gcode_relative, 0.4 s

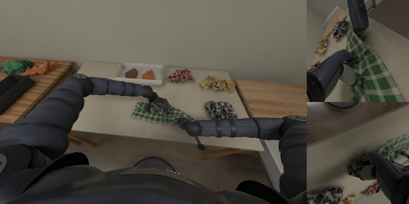R 431 -199 842, 66 -58 -48, 2 65 -76, 0, tips 18 52 119, 23 61 127, 3 52 124, -12 50 122, -27 51 109. L 487 -3 823, 0 0 -100, -4 100 0, 59, tips 14 -10 124, 21 -84 125, 4 -84 125, -13 -84 122, -28 -87 110. Base. Head 8 55. Camera 122 10 1465, 57 8 -82, 14 -99 0

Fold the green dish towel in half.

T1 G91 G1 X-0.1 Y-4.2 Z-0.3 A-0.5 B0.0 C0.0 S0.0
T2 G91 G1 X-1.2 Y-3.6 Z35.7 A0.0 B0.0 C0.0 S59.2
